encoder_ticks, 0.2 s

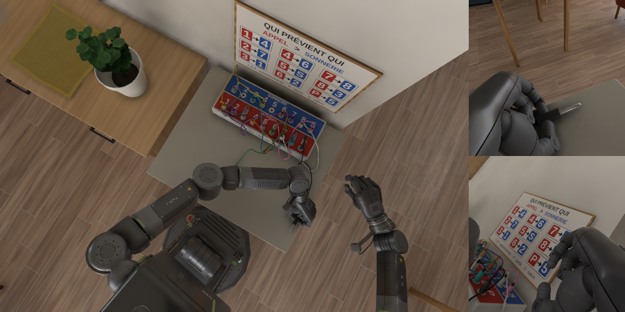R joints 99 46 -123 69 38 52 56, 611 -173 197, 34 72 -60, 25 55 80, 10, tips 17 29 106, 18 65 108, 6 43 74, -10 41 66, -21 39 60. L joints 68 -6 -81 45 110 -66 -36, 422 -173 -5, -50 -6 -87, -11 99 -1, 0, tips 19 -36 105, 19 -57 106, 6 -44 65, -10 -40 58, -21 -40 52. Torso joints 271. Base. Camera 339 71 1050, 12 10 -99, 64 -77 0
3170,2571,645,2839,2475,2636,2682,10,17,29,106,18,65,108,6,43,74,-10,41,66,-21,39,60,2822,1976,1132,2563,3299,1297,1636,0,19,-36,105,19,-57,106,6,-44,65,-10,-40,58,-21,-40,52,271,0,0,2048

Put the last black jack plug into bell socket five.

3168,2570,645,2838,2476,2636,2681,11,17,29,106,17,65,108,6,43,74,-10,41,65,-22,39,59,2837,2012,1105,2631,3295,1337,1679,0,22,-58,91,24,-36,92,6,-44,63,-10,-41,57,-21,-40,51,272,0,0,2048
